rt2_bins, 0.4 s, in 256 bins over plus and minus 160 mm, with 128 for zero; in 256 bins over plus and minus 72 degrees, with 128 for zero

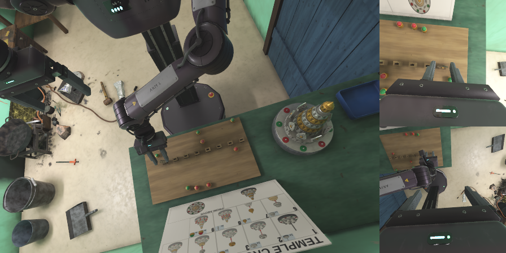R 363 -202 456, 0 0 -100, 0 -100 0, 110. L 474 -119 69, 54 0 -84, 1 -100 0, 36. Base. Camera 640 101 778, -35 -10 -93, 23 95 -19

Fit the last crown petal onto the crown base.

0 128 128 128 128 128 128 0 128 128 114 128 128 128 171 128 128 128
